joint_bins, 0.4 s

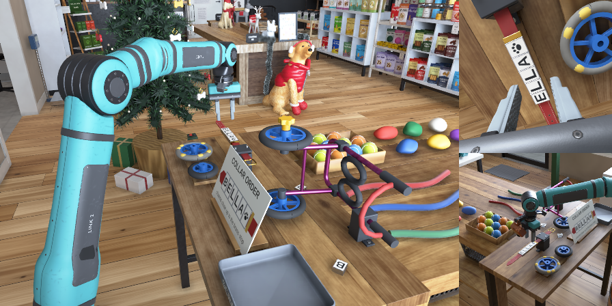R joints -55 17 80 -1 81 -35, 514 634 158, 3 0 -100, -100 -1 -3, 39. Camera 378 -570 598, 11 89 -44, 99 -13 -1

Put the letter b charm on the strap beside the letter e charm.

140 100 154 122 125 173 92
